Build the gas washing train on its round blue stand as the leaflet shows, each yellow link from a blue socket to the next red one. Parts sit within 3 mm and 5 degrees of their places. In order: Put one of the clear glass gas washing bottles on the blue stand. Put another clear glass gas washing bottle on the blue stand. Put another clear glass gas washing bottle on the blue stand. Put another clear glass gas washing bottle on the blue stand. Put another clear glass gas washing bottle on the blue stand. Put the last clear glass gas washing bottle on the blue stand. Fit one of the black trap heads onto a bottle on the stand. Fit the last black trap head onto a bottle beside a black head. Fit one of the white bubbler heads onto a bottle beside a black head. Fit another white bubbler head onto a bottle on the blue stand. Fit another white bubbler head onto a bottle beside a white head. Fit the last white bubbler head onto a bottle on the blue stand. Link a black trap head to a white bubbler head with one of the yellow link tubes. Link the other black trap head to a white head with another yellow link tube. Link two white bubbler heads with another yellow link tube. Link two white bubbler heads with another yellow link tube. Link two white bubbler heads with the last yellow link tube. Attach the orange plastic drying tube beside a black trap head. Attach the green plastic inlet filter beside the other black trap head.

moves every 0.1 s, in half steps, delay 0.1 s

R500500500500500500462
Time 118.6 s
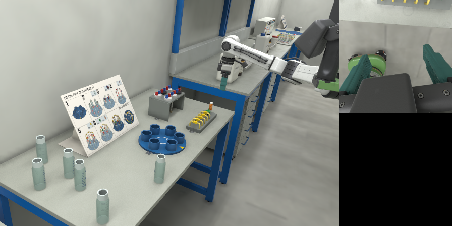C525 R585629622500600500523500597094e648584565

R492504479
R480512448500502500500e522508497
R470522419500504500500e531510495
R464524403500506500500e529504497
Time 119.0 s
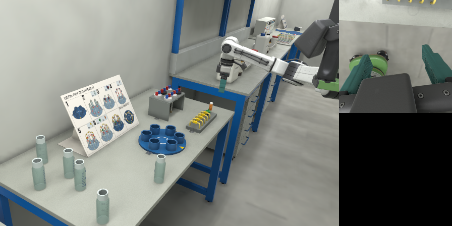C525 R582631615500600500524500597086e650586565

R460528394498506501500e521510495
R461528393498508501500e508520494
R460530391498508501500e499532491
R459528392500508500500e495516496
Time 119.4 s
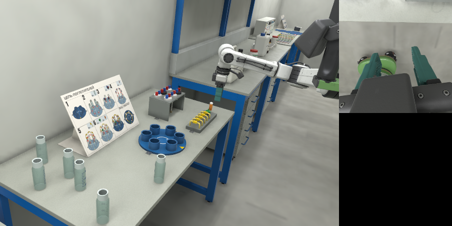C525 R574637593500600500529500596056e655588564

R460526391500508500500e488502501
R461526393499506498500e480510499
R460528394497506500500e469526495
R460530394498508501500e467534491
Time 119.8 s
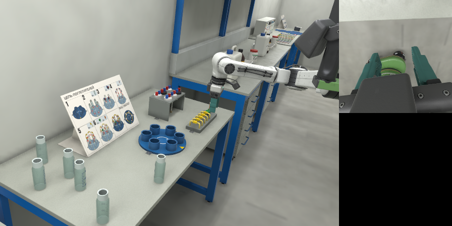C525 R566643571500600501534499594056e652591563

R461528393498508501500e461534490
R461528393500508500500e453534489
R459526392500506500500e446534486
R459526392500506500500e442532484
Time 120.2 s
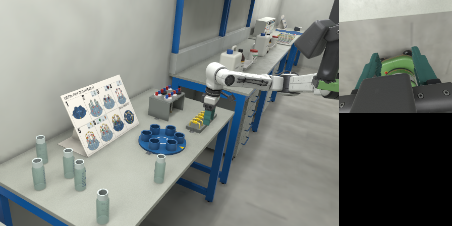C525 R559648551500600500539500592056e644598561

R460528394498508501500e440524484
R461528393498508501500e434502490
R460528394500508500500e428502487
R460528394500506500500e425516477
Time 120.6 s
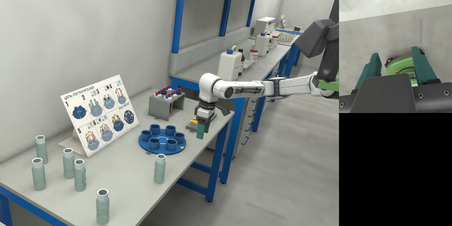C525 R550654526500600500544500590056e632602558

R463526402498506501500e432528469
R470520416
R480514443500502500500
R492506474
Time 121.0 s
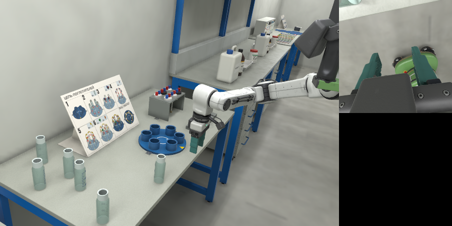C525 R543659507500600500547500588056e617606553

hold
hold
R500500500
hold
B505502500
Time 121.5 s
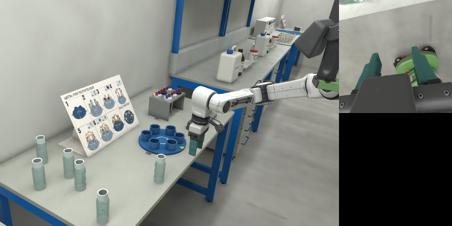C525 R543660505500600500547500588056e615607551

B512504500
B520506500
B526509501
B530511501
